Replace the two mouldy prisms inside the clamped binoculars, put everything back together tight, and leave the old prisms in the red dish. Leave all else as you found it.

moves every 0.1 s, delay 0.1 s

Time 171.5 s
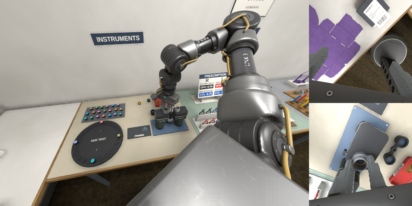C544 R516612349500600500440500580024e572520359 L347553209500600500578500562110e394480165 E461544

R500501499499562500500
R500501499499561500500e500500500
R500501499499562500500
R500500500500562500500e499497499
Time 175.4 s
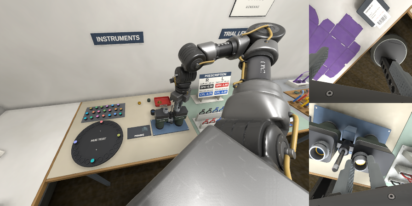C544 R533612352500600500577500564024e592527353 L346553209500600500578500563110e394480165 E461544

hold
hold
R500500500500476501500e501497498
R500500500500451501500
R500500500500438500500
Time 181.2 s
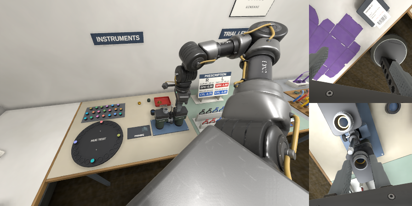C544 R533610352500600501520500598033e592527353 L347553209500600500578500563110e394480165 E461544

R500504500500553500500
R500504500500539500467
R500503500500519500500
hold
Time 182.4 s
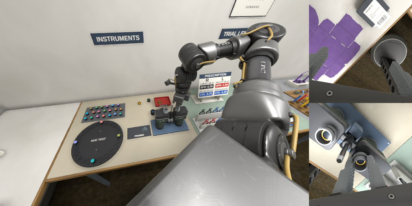C544 R533611352500600500523500597024e592526353 L346553209500600500578500563110e394480165 E461544

R500499499500437500500e501500500
R500499499500437500500
R500499499500437500500
R500499499500438500500e501500500
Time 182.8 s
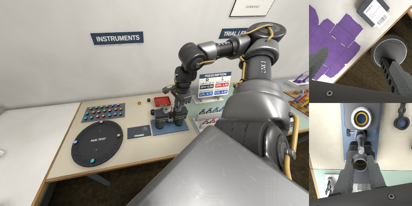C544 R533611352500600500440500580024e592527353 L346553209500600500578500563110e394480165 E461544

R500499499500438500500
R500499499500437500500
R500499499500438501500e501500499
R500499499500437501500
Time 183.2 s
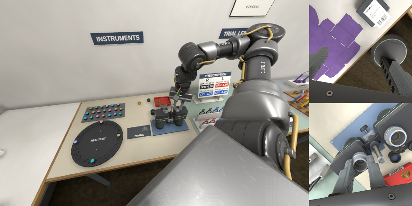C544 R533611352500600500400500506024e592527353 L347553209500600500578500563110e394480165 E461544

R500499499500437500500
R500499499500438500500e501501500
R500499499500438501500
R500499499500438500500
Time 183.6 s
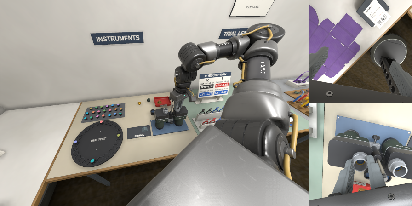C544 R533611352500600500432500427024e592527353 L347553209500600500578500563110e394480165 E461544

R500499499500438500500e501500500
R500499499500437500500
R500499499500438500500e501500500
R500499499500437500500
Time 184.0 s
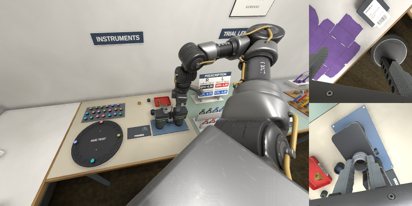C544 R533611352500600500512500401024e592528353 L347553209500600500578500563110e394480165 E461544

R500499499500438500500e501500500
R500499499500438500500
R500499499500438500500e500497499
R500499499500450500500
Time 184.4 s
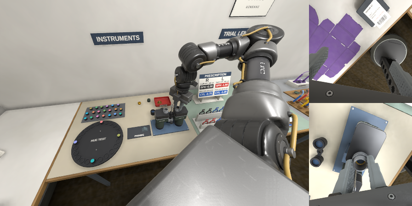C544 R533611352500600500584500445024e592528353 L347553209500600500578500563110e394480165 E461544

R500499499500474500500
hold
hold
hold
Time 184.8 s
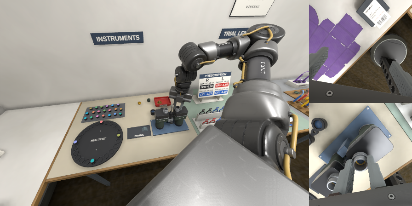C544 R533611352500600500594500466024e592528353 L347553209500600500578500563110e394480165 E461544

R500499499500500500510
R500499499500500500509
hold
R500499500
R500498501500514500500
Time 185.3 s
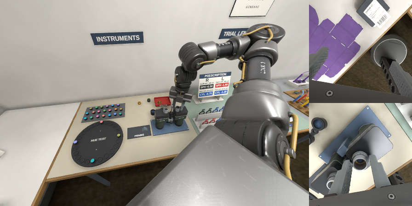C544 R533611352500600500594500466033e592528353 L347553209500600500578500563110e394480165 E461544

R500496501500537500500
R500496500500555500500e501497499
R500499499500562500500e501499500
R500501500500563500500
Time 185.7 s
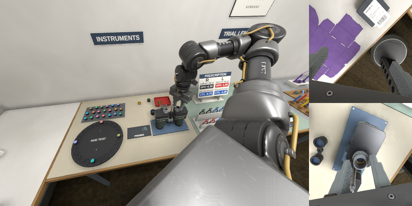C544 R533610352500600500554500416033e592527353 L347553209500600500578500563110e394480165 E461544

R500500500500564500500e501500500
R500497500500565500500
R500493500500564500500e501493497
R500493500500563500500e501496498
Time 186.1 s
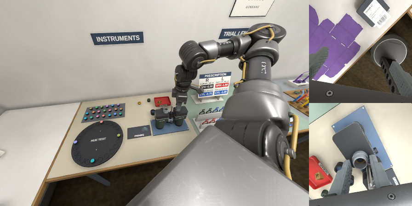C544 R533609352500600500467500405033e592527352 L347553209500600500578500563110e394480165 E461544

R500496500500564500500e501496498
R500499499500563500500e500500500
R500500500500564500500
R500500500500564500500e500499500
